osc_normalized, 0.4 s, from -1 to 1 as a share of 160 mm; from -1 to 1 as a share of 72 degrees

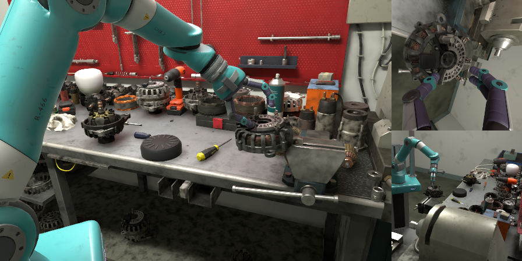R 544 177 213, 67 -28 -69, 66 -21 72, 51, tips 0 -37 122, 10 28 123, -10 28 123. Camera 202 -319 409, 33 87 -37, 93 -37 -5

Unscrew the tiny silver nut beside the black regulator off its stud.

[0.013, -0.012, -0.006, 0.000, 0.000, 0.000, 0.48, 0.000, -0.006, -0.016, 0.000, -0.095, -0.019, 0.000, -0.095, -0.019]
